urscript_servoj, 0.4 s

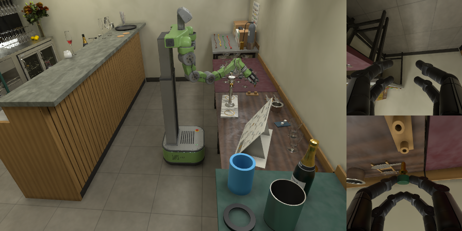R joints -30 15 42 54 -6 -89 -21, 696 11 135, 72 -18 -67, 24 97 0, 18, tips 19 -19 146, 18 16 146, -18 4 146, -18 -7 146. L joints 99 -9 47 82 44 -93 -81, 63 756 119, 16 69 -71, -97 23 0, 42, tips 18 29 147, 18 -29 147, -18 -28 146, -18 28 146. Torso joints 626. Base. Camera 211 -1961 1022, -13 84 -53, 99 11 -7
servoj([-0.5272, 0.2600, 0.7364, 0.9396, -0.1091, -1.5603, -0.3686]) # right
rq_move(218) # right
set_thumb([0.019, -0.019, 0.146]) # right
set_index([0.018, 0.016, 0.146]) # right
set_middle([-0.018, 0.004, 0.146]) # right
set_ring([-0.018, -0.007, 0.146]) # right
servoj([1.7234, -0.1497, 0.8174, 1.4303, 0.7599, -1.6257, -1.4179]) # left
rq_move(169) # left
set_thumb([0.018, 0.029, 0.147]) # left
set_index([0.018, -0.029, 0.147]) # left
set_middle([-0.018, -0.028, 0.146]) # left
set_ring([-0.018, 0.028, 0.146]) # left
set_torso([0.626])
set_base([0.000, 0.000, 0.0000])

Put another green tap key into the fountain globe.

servoj([-0.5702, 0.1191, 0.9585, 1.1042, 0.0627, -1.8084, -0.4444]) # right
rq_move(248) # right
set_thumb([0.019, -0.009, 0.143]) # right
set_index([0.018, 0.001, 0.140]) # right
set_middle([-0.018, -0.013, 0.138]) # right
set_ring([-0.018, 0.008, 0.139]) # right
servoj([1.7225, -0.1494, 0.8170, 1.4299, 0.7588, -1.6252, -1.4176]) # left
rq_move(170) # left
set_index([0.018, -0.030, 0.147]) # left
